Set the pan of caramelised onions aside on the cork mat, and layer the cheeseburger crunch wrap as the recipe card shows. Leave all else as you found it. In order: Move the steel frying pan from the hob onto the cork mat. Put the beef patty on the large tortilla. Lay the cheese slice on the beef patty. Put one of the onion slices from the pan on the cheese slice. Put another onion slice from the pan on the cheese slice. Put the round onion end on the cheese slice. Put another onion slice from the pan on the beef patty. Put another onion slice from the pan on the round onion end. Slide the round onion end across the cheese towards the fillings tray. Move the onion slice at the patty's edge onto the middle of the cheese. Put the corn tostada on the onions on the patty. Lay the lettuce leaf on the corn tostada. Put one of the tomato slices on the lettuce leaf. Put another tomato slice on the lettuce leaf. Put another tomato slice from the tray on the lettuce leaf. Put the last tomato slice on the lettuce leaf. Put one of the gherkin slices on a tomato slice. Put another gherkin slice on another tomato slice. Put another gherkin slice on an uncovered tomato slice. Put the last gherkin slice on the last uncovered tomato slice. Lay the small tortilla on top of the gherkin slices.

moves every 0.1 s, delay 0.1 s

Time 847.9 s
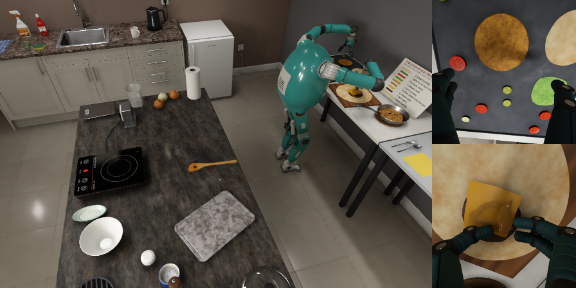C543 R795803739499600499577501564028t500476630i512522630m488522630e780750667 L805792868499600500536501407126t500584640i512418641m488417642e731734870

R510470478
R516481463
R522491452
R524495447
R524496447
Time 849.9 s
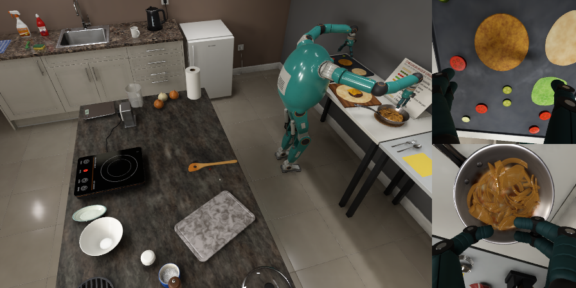C543 R832791656499600500577501564028t500476630i512522630m488522630e762738632 L805792868499600500536501407126t500584640i512418641m488417642e731734870

R487510510500498500500
R481514514500497500500t500505500e490501490
R478516515500497500500t500500501i500499500m500499500
R480514513500498500500t500502499i500497499m500497499
R486510510500498500500t500501500i500498500m500498500
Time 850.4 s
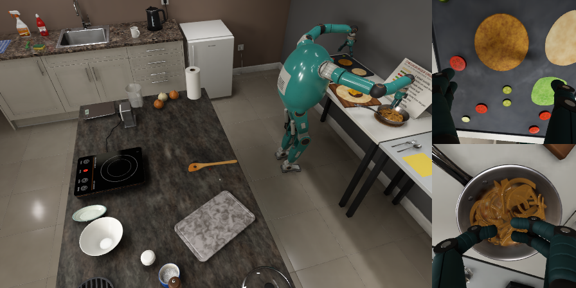C543 R823798663499600499574501567019t500482630i512517630m488517630e758739628 L805792868499600500536501407126t500584640i512418641m488417642e731734870

R493505506t500503498i500497499m500497499
Rt500507496i500494497m500494497
Rt500501500i500499500m500499500
Rt500498502i500502502m500502502
R500501501i500503502m500503502
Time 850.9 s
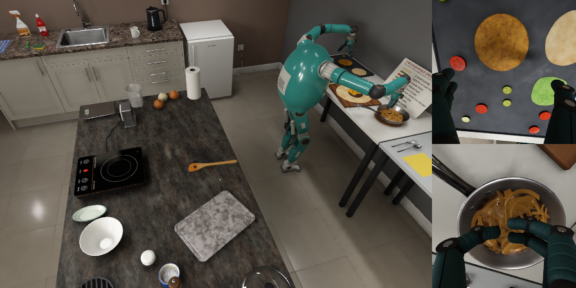C543 R820800665499600499573501568010t500486627i512513629m488513629e757739626 L805792868499600500536501407126t500584640i512418641m488417642e731734870

R498508504
R496515507
R496516507
R498513504
R500511501
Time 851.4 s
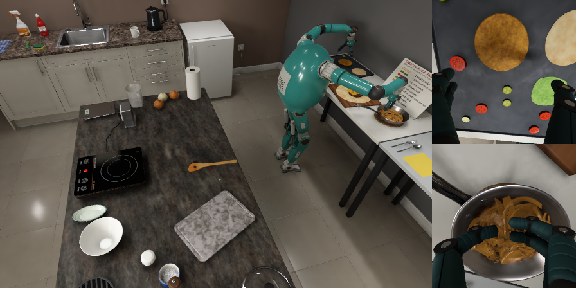C543 R819805667499600499573501569015t500483630i512515630m488515630e757742627 L805792868499600500536501407126t500584640i512418641m488417642e731734870

R500509500
R500505500
hold
hold
hold
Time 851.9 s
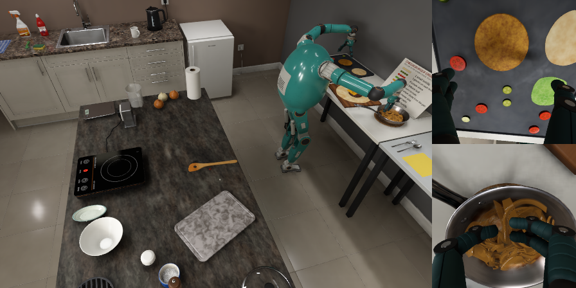C543 R819808667499600499573501569015t500483630i512515630m488515630e757744627 L805792868500600500536501407126t500584640i512418641m488417642e731734870

R500501500t500505500i500496500m500496500
R500502500t500506500i500495500m500495500
R500502500
R500502500t500504500i500495500m500495500
R500502500t500503500i500495500m500495500
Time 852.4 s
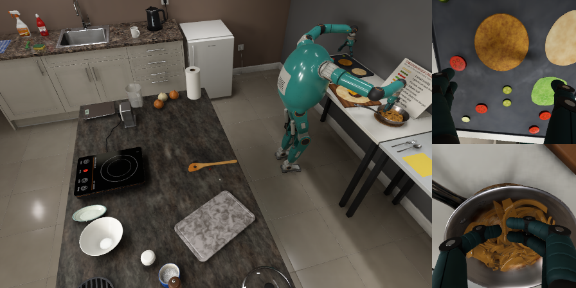C543 R819809667499600499573501569005t500489630i512511630m488511630e757744627 L805792868499600500536501407126t500584640i512418641m488417642e731734870

R500502500t500503500i500495500m500495500
Rt500504500i500495500m500495500
Rt500501498i500499499m500500499
Rt500502497
hold
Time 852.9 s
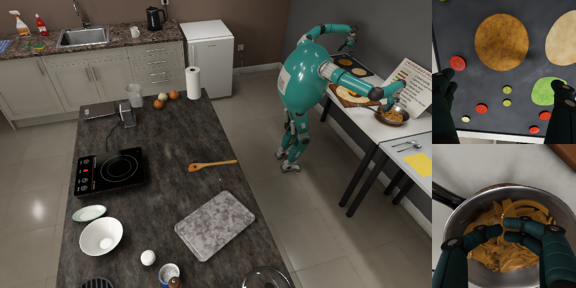C543 R819810667499600499573501569000t500490630i512507630m488507630e757744627 L805792868499600500536501407126t500584640i512418641m488417642e731734870

Rt500503498i500498500m500498500
hold
hold
hold
hold
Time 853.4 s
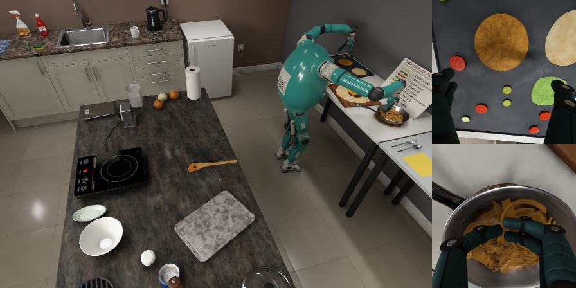C543 R819810667499600499573501569000t500490630i512507631m488507631e757744627 L805792868499600500536501407126t500584640i512418641m488417642e731734870

R500499499
R500497500m500499499
R500496500i500499499
R500497500i500499499
R500498500t500502499
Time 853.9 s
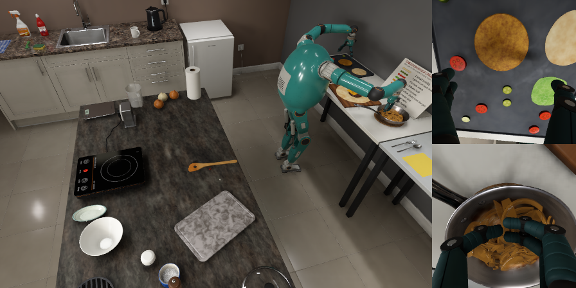C543 R819808667499600499573501569000t500492629i512506630m488506630e757744627 L805792868499600500536501407126t500584640i512418641m488417642e731734870

R500498500
R500498500
R500498500
R500498500
R500498500
